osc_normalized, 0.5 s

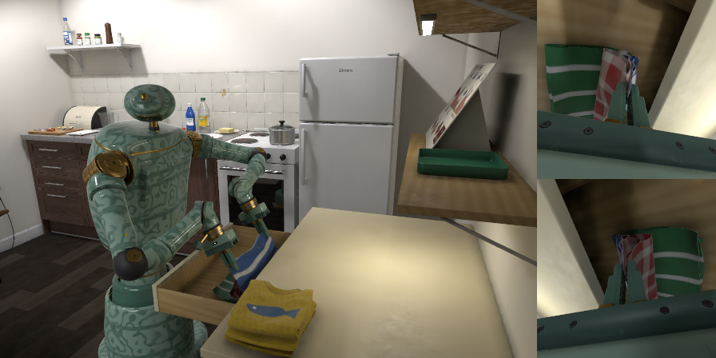R 466 -111 761, 48 1 -88, -88 0 -48, 5. L 471 165 761, 48 0 -88, 88 -1 48, 5. Base. Camera 992 -1148 1392, -34 90 -27, 94 35 -2

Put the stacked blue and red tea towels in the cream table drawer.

[-0.226, -0.001, -0.234, -0.008, -0.083, -0.003, 0.99, -0.236, 0.000, -0.230, -0.003, -0.074, 0.000, 1.00, 0.000, 0.000, 0.000]
